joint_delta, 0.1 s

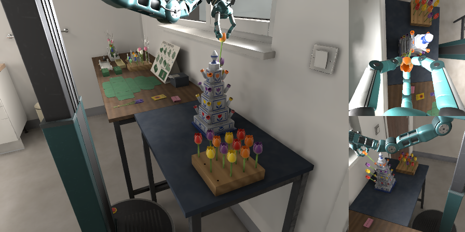R joints -31 63 52 -48 -98 -153, 610 169 430, -12 -43 -89, -94 34 -4, 24, tips 0 -20 152, 18 10 152, -17 10 152. Torso joints 845. Base. Camera 138 -882 608, 18 87 -46, 97 -23 -7

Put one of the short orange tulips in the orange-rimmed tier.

R493504489499496506485t500502499i498498499m503498499 B500500500
